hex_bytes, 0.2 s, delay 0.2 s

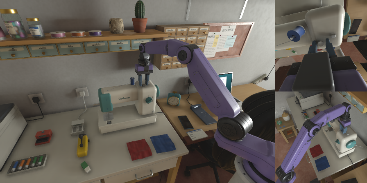R 36 390 729, -1 100 1, 96 0 28, 32. Camera 699, 0 53 85, 100 0 0

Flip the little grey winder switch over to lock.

7BF9057E87F98867FFA91
